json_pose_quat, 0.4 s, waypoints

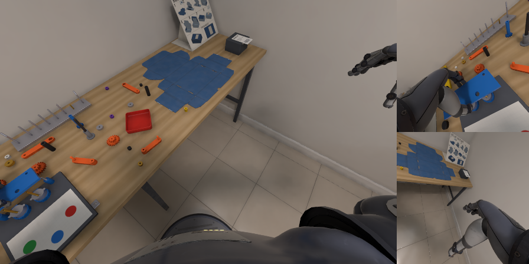R 378 -479 1129, 0 0 -100, 100 0 0, 96, tips 15 -12 123, 21 106 124, 4 106 125, -13 107 122, -28 104 102. L 301 529 920, 0 1 -100, -71 -71 0, 51, tips 15 -13 125, 24 -79 125, 6 -79 125, -10 -43 56, -22 -42 51. Base. Camera 120 -10 1396, 56 -8 -83, -14 -99 0
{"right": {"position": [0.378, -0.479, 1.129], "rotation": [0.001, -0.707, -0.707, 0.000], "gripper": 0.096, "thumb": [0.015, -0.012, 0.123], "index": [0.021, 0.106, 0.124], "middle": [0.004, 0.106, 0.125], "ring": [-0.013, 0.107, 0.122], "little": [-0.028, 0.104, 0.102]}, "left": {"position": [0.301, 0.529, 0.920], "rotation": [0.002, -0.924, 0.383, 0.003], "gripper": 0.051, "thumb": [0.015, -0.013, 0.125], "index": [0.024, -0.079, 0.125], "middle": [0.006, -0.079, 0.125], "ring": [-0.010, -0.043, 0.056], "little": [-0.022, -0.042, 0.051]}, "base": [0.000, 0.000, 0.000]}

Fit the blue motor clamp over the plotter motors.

{"right": {"position": [0.379, -0.478, 1.128]}, "left": {"position": [0.300, 0.529, 0.917], "rotation": [0.001, -0.924, 0.383, 0.004], "gripper": 0.037, "thumb": [0.015, -0.025, 0.123], "index": [0.023, -0.074, 0.125], "middle": [0.006, -0.073, 0.124], "ring": [-0.010, -0.042, 0.056], "little": [-0.021, -0.041, 0.051]}}
